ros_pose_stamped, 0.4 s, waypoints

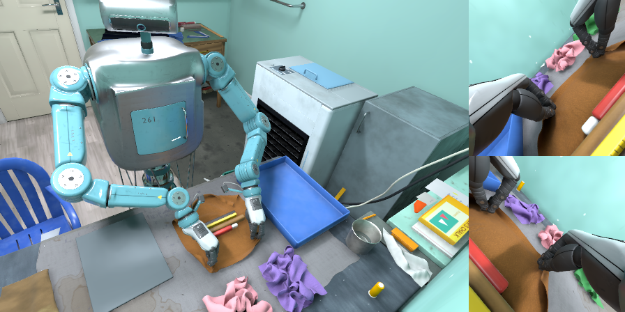R 574 -20 24, 26 6 -96, 94 20 27, 0, tips 15 44 125, 23 50 126, 4 49 125. L 569 149 24, 26 -6 -96, -94 20 -27, 0, tips 13 -40 125, 21 -47 125, 3 -47 125. Base. Camera 945 -253 814, -62 46 -64, 53 84 9
right_pose: {position: {x: 0.5740, y: -0.0200, z: 0.0241}, orientation: {x: 0.625, y: 0.768, z: 0.107, w: 0.085}}
right_gripper: {position: 0.0000}
right_thumb: {thumb_x: 0.0145, thumb_y: 0.0442, thumb_z: 0.1252}
right_index: {index_x: 0.0231, index_y: 0.0501, index_z: 0.1257}
right_middle: {middle_x: 0.0039, middle_y: 0.0492, middle_z: 0.1252}
left_pose: {position: {x: 0.5689, y: 0.1488, z: 0.0236}, orientation: {x: -0.622, y: 0.771, z: -0.106, w: 0.084}}
left_gripper: {position: 0.0000}
left_thumb: {thumb_x: 0.0135, thumb_y: -0.0396, thumb_z: 0.1249}
left_index: {index_x: 0.0215, index_y: -0.0472, index_z: 0.1246}
left_middle: {middle_x: 0.0035, middle_y: -0.0466, middle_z: 0.1254}
base: {forward: 0.0000, left: 0.0000, turn_left: 0.000}

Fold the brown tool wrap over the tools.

right_pose: {position: {x: 0.5689, y: -0.0303, z: 0.0429}, orientation: {x: 0.626, y: 0.770, z: 0.097, w: 0.078}}
right_thumb: {thumb_x: 0.0176, thumb_y: 0.0715, thumb_z: 0.1134}
right_index: {index_x: 0.0185, index_y: 0.0317, index_z: 0.1168}
right_middle: {middle_x: 0.0051, middle_y: 0.0410, middle_z: 0.1212}
left_pose: {position: {x: 0.5644, y: 0.1604, z: 0.0432}, orientation: {x: -0.623, y: 0.772, z: -0.098, w: 0.078}}
left_gripper: {position: 0.0002}
left_thumb: {thumb_x: 0.0182, thumb_y: -0.0654, thumb_z: 0.1138}
left_index: {index_x: 0.0190, index_y: -0.0317, index_z: 0.1174}
left_middle: {middle_x: 0.0048, middle_y: -0.0387, middle_z: 0.1211}
base: {forward: -0.0002, left: 0.0000, turn_left: 0.000}
